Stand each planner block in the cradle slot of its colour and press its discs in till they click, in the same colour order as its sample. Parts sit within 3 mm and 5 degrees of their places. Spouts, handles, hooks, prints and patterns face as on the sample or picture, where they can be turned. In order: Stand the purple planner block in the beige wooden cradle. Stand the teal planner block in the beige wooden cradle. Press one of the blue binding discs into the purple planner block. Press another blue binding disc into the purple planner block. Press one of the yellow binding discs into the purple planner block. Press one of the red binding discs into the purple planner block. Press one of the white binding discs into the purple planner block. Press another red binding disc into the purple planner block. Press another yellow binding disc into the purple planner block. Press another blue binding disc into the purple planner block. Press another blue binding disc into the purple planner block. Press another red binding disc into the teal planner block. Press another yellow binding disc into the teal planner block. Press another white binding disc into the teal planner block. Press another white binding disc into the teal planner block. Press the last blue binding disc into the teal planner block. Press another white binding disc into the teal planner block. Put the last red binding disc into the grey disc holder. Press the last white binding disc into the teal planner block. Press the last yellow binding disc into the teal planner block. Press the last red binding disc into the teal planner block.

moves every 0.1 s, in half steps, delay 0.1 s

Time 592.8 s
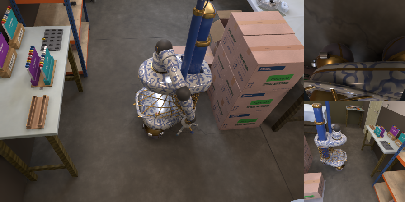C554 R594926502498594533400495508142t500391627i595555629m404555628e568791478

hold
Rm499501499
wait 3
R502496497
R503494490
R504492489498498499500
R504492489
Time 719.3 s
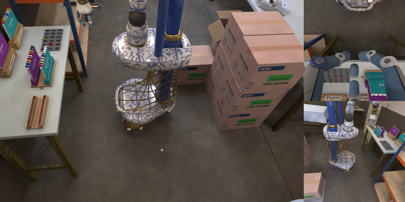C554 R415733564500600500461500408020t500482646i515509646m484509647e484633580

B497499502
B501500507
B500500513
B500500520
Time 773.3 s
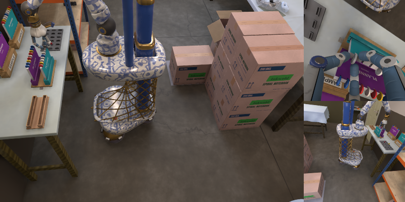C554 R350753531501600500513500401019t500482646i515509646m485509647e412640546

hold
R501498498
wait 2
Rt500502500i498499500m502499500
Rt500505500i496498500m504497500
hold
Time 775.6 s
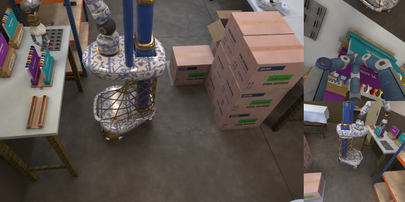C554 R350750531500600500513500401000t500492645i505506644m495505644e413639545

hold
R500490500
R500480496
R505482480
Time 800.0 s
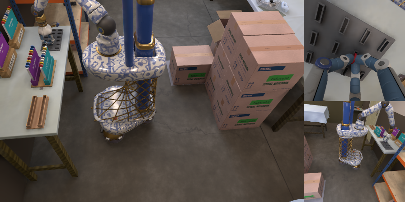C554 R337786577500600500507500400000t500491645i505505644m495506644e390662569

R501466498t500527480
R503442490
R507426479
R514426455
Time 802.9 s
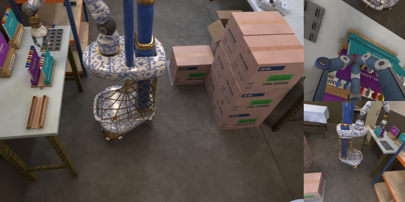C554 R350754531499600500509500400000t500492644i505505644m495506643e412639545

Ri468479468
hold
R500522500
R500514500
R500506500t500521487i474483478m524484479
R500504500t500507496i490494494m509494494
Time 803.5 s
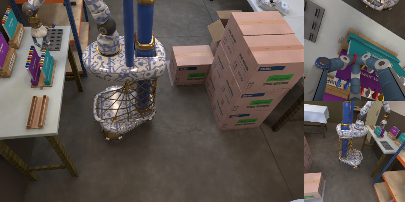C554 R350754531500600500509500400000t500492644i505505644m495506643e412640545

Rt500499500i499500500m500500501
Ri501501500m499500500
Rt500499499i501501499m499501499
Rt500498499i502501499m499501499
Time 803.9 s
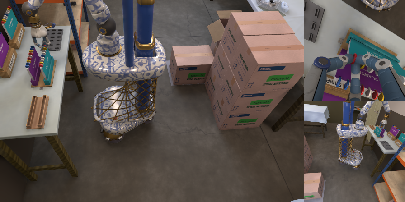C554 R350753531500600500509500400003t500490644i506506645m494507644e412639545

Rt500497500i502501500m498501500
Ri502501501
R500500500i502501501
R500488500t500498501i503501501m499500500
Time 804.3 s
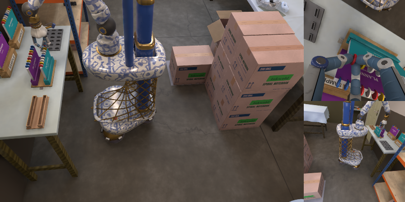C554 R350754531500600500509500400005t500488643i507507643m493508643e412639545

R500474500t500498501i503501501
R499470502500496500500t500501500i501500501
R500476504500494500500t500499501i503501501m497500501
R498488503500494500500t500498501i504501501m495501502
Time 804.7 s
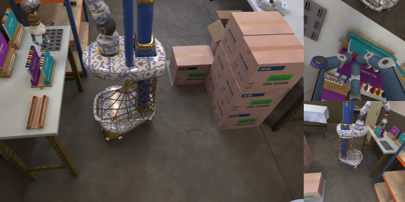C554 R350749531500600500511500401008t500487644i510508645m492508643e414638544

Rt500496502i505501502m494501503
R500500500i504501501
hold
Rt500503501i497497501m503498501
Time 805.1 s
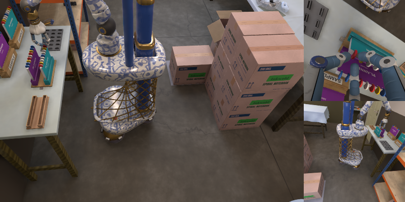C554 R350748532500600500513500401017t500483646i514509646m486509646e415638545

Ri497498500
Rt500504500i496497500m504497500
Rt500505500i495497500m505497500
Rt500505500m505497500
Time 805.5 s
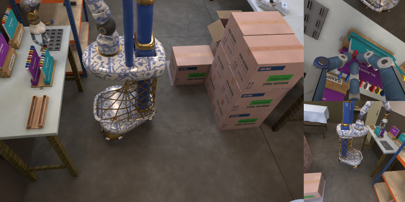C554 R350748532500600500513500401010t500487647i512507647m489506647e415638545

Rt500505500i495497500m505497500
Rt500505500i495497500m505497500
Rt500502500i498499499m502499499
R500502500t500504498i494497497m506496497
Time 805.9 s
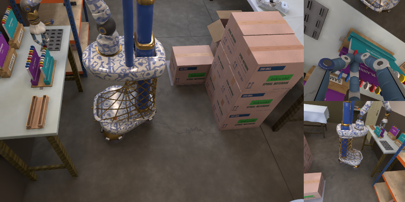C554 R350748532500600500513500401000t500492647i507504648m493504648e415638545

R500508500t500505497i493496496m507496496
R500512500
R500512500t500505498
R500512500i494497497
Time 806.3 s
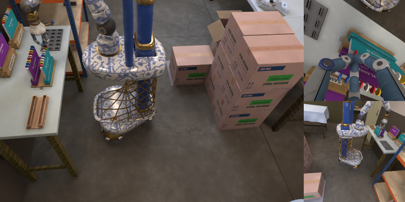C554 R350749532500600500513500401000t500493647i507503647m494503647e414638545

R499516502
R501522503
R501526503
R501528503
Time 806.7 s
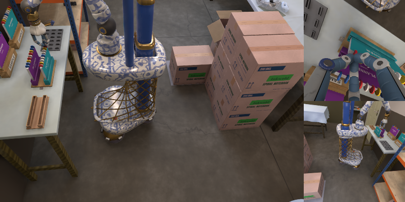C554 R350750531499600500513500401000t500492647i507503646m493503647e414638545

Rt500507496i491496496m510496495
Ri491497497
hold
Rt500507497
R500520504t500506497i493498497m509497496
R500508504t500499498i499502499m502501498
R500500504t500492500i506506501m494505500
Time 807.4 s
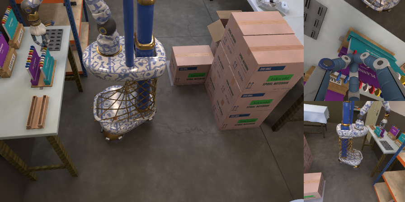C554 R350750531499600500513500401000t500492647i507502645m493503647e414638545

R500498504t500490500i509506501m491506500
R499488502i509506502
R500476500i505503501
R504460498t500497500i503502500m497502500
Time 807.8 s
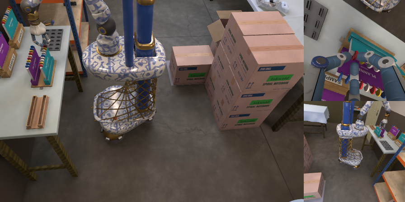C554 R350749532500600500513500401016t500483647i514508646m486508647e415638545

R507444495t500492500i507504500m493504500
R517436491t500487500i511506500m489506500
R529438486t500484500i515508500m485508500
R536442481t500483500i516509500m484509500
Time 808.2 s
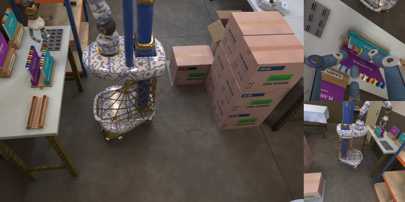C554 R352738531500600500513501401032t500475647i521512647m479512647e422635543

R539446481t500482500i516510500m484510500
R536454481t500482500i516510500m484510500
R527464485t500482500i517510500m483510500
R517478491t500482500i517509500m483509500
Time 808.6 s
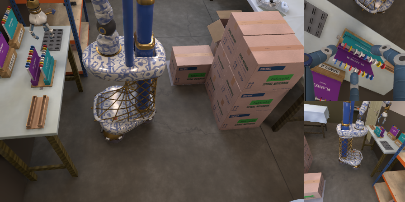C554 R359727527499600501513501401076t500453647i539523647m461523647e434632538

Rt500482500i517509500m483509500
Rt500483499i516509499m484509499
Rt500482499i516509499m484509499
R500500500t500490500i511507499m489507499
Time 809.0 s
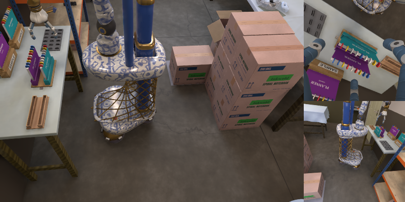C554 R361724526500600500513501401123t500430647i560534647m440534647e436632537

Rt500494501i506504500
Rt500498500
hold
hold
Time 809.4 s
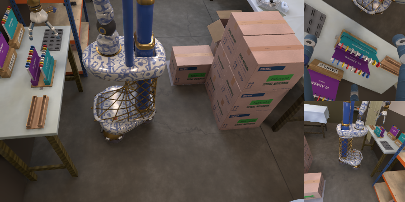C554 R361724526500600500513500401142t500418647i571541646m429541646e436632537

hold
hold
hold
hold
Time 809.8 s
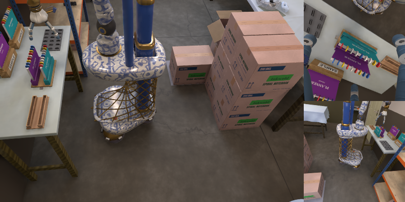C554 R361724526500600500513500401142t500418646i571541647m429541646e436632537

hold
hold
hold
hold
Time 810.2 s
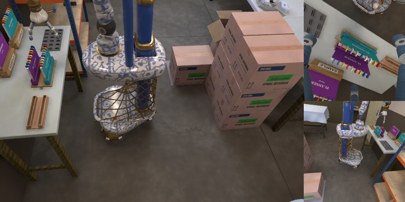C554 R361724526500600500513500401142t500418646i571541647m429541646e436632537

done
